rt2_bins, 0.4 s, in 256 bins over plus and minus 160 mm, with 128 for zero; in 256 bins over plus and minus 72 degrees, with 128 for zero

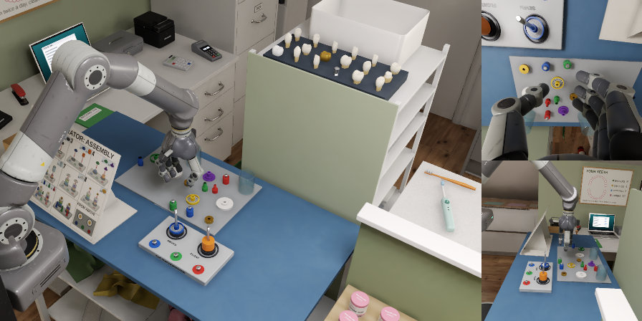R 608 -147 144, 0 3 -100, 15 99 3, 47, tips 0 -36 176, 30 34 178, 0 35 178, -30 34 178. Base. Camera -502 -842 1274, 71 31 -63, 44 -90 4

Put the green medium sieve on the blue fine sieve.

0 173 185 120 127 129 128 176 128 128 128 128 128 128 128 128 128 128 128 128 128 128 128
